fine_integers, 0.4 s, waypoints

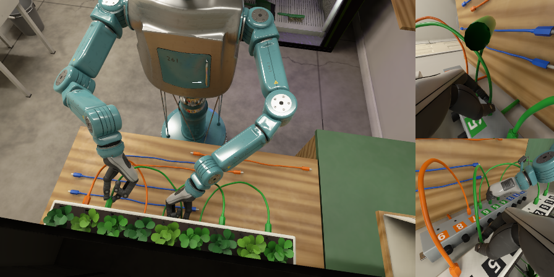R 667 -103 289, 76 -37 -53, 7 86 -50, 0, tips 15 36 124, 17 54 125, 6 44 68. L 687 80 131, 76 14 -63, 3 97 26, 0, tips 17 -37 124, 17 -57 126, 7 -44 69. Base. Camera 783 156 975, -44 -3 -90, -14 99 3
66745,-10318,28903,-1954,21940,-6258,0,1510,3569,12411,1714,5424,12532,649,4367,6818,68681,7967,13120,1699,22656,2790,0,1719,-3677,12426,1656,-5714,12585,670,-4359,6911,0,0,0

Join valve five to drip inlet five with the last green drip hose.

65463,-9627,30207,-2081,21978,-6198,911,1505,3095,12426,1481,6386,12530,650,4393,7425,67457,7712,14877,1592,22678,2842,800,1502,-3033,12407,1535,-6271,12525,570,-4359,7411,0,0,0
